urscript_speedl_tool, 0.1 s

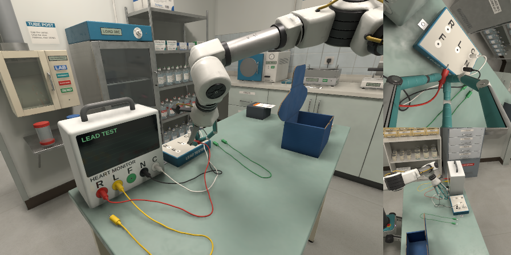R 15 289 624, -9 79 60, 58 -45 68, 5, tips 0 -19 198, 5 0 201, -2 1 200. Base. Camera 387, -1 36 93, 100 4 0

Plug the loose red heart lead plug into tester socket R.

speedl(in_tool([0.075, 0.047, -0.040, -0.05, 0.40, -1.78]), a=5)
rq_move(182)
set_thumb([0.000, 0.030, -0.020])
set_index([-0.035, -0.015, -0.035])
set_middle([0.035, -0.020, -0.035])
set_base([0.000, 0.000, 0.00])
